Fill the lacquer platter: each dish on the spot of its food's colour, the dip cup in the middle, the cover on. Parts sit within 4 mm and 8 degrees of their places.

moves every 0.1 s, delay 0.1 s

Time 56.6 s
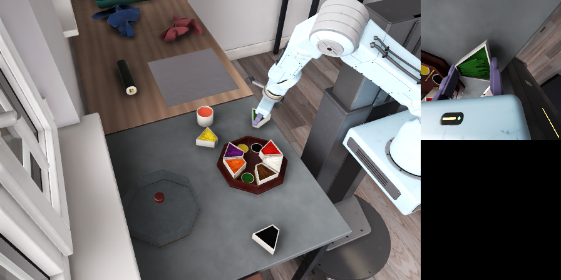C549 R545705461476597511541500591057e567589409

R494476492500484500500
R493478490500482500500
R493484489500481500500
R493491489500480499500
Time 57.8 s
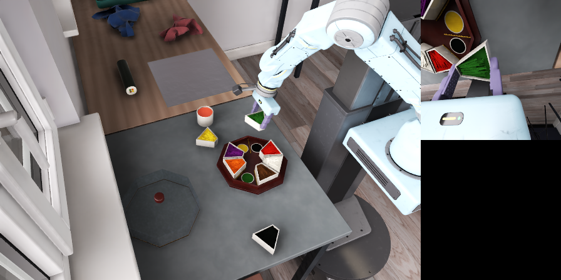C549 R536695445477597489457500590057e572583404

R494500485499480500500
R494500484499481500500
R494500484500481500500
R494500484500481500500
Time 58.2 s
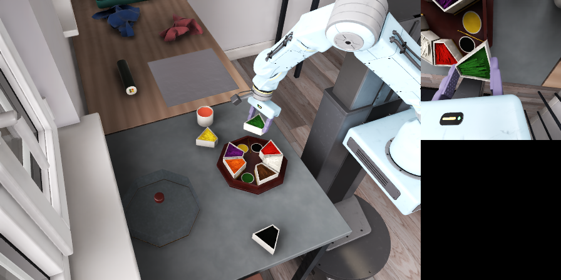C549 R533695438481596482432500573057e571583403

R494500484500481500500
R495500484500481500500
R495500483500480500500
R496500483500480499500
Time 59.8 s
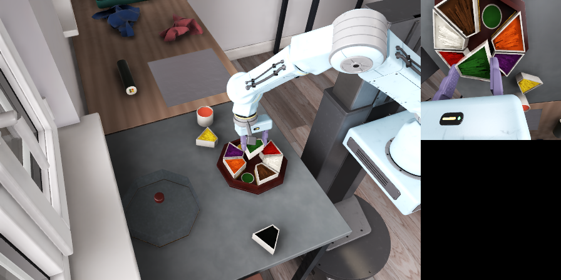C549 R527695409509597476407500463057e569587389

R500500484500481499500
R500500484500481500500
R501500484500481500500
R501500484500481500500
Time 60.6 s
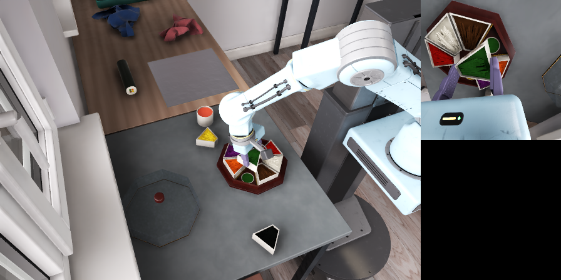C549 R528695395521597485443499418057e570588381

R502503487500482500500
R502504490500483500500
R502505493500487500500
R501504496500492500500
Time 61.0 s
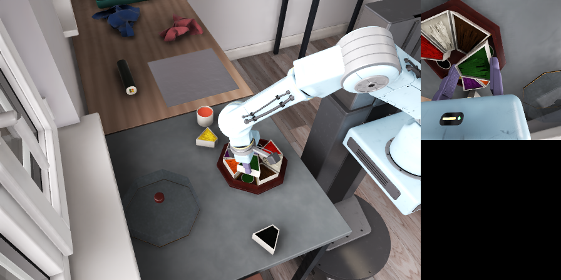C549 R529697390524597490465499406057e570589377

R500503499
R500502499
hold
hold
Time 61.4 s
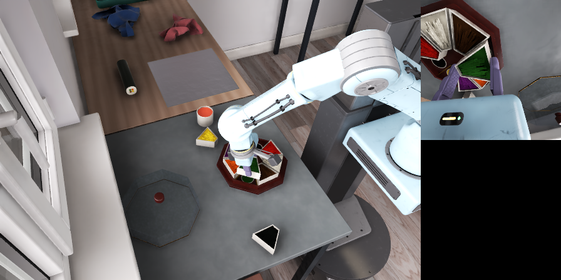C549 R529698389525597491468499405057e570589377

hold
R499502499
R497505498
R498509499
R499512500
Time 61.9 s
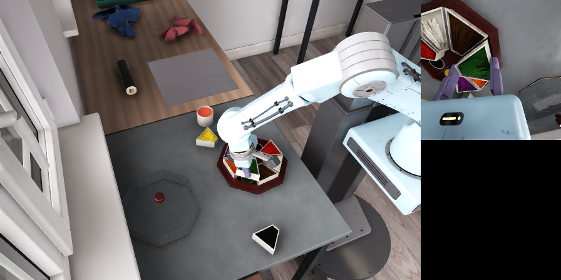C549 R528700389525596491468499405057e569591376

R500514500
R500514500
R500512500
R499508500
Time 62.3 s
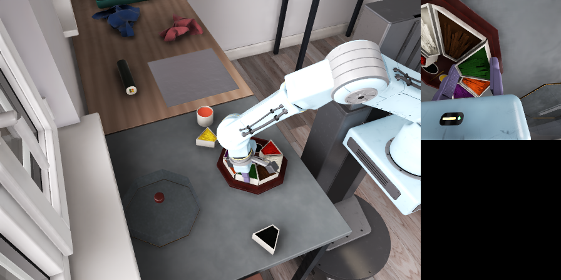C549 R528706389525596491468499405057e566595376

R500505500
R500503500
hold
hold
R500501500501500501510
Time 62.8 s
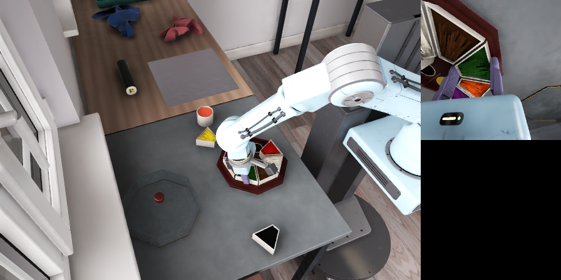C549 R528707389525596491468499405057e565596376

R500500500
hold
R500500500500500500500
hold
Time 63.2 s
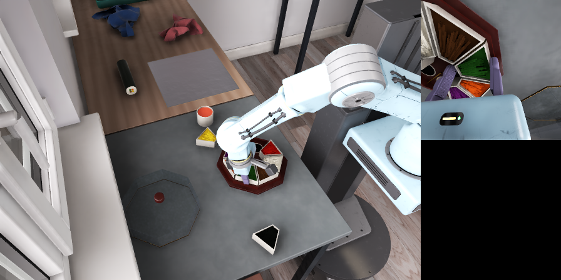C549 R528707389525597491468500405067e566596376

hold
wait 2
R500495499
R499490498
R499485498
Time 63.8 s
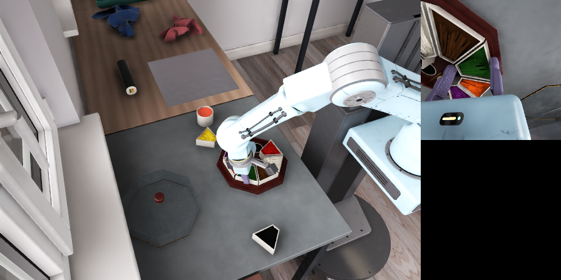C549 R528705388524597491468500405067e567595376

R500482498
R501482495499502498500
R501487490498504496500
R502492479497506493500
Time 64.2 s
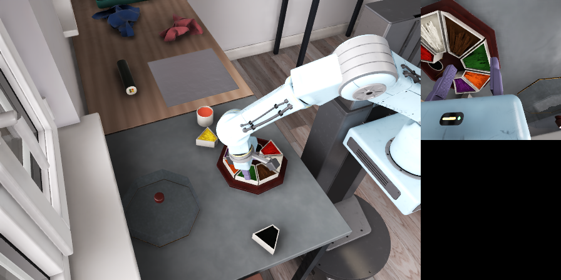C549 R528698386527596489465499406067e569591375

R505497468496508490500
R506500461495509489500
R506500457495510489500
R507500456494510489500
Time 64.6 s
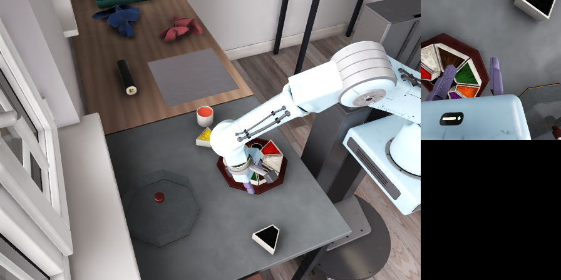C549 R530697370539589479452500412067e568594373

R507501454493509489500
R507502456493509490500
R507502456493510490500
R506503461493510491500
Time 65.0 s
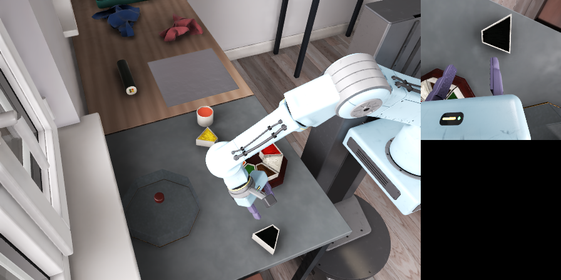C549 R533697350549579464440500420067e566599370

R504505468493509492500
R503505478494506494500
R501504488496504496500
R501503495
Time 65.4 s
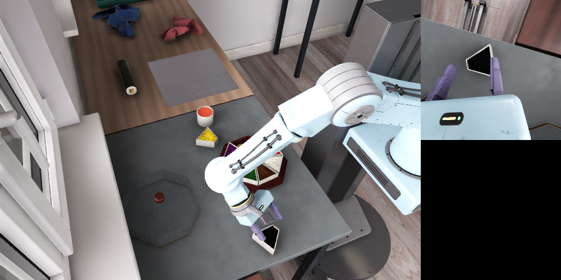C549 R535699340552571453432500426067e563603370

R500502499
hold
hold
hold
R502503499
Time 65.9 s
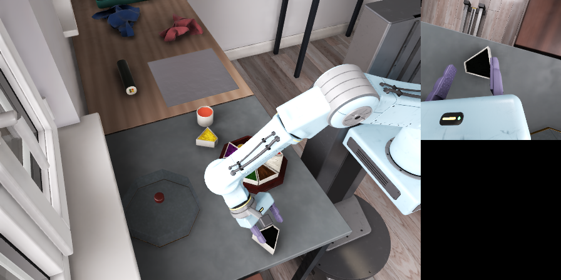C549 R534700339552571452432500427067e563604370

R503506498
R503510498500501499500
R503514499
R502514499
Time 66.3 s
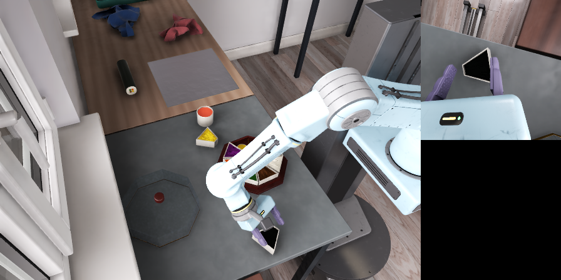C549 R536704339552570452431500427067e562606370

R501512500
R501509501
R501505502
hold
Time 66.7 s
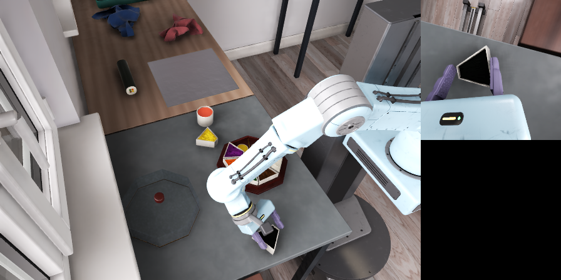C549 R536708339552570452432500427067e561609369

R501500501
R500500500500500500487
R500500500
hold
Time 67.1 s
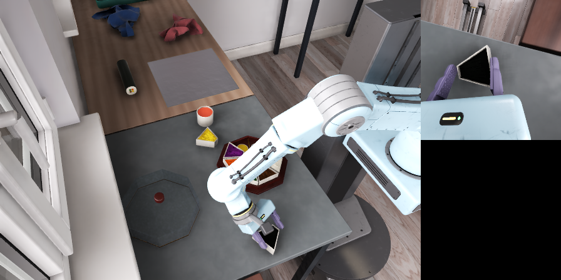C549 R536708339552570452431500427057e561609369

hold
R500500500500500500493
hold
hold
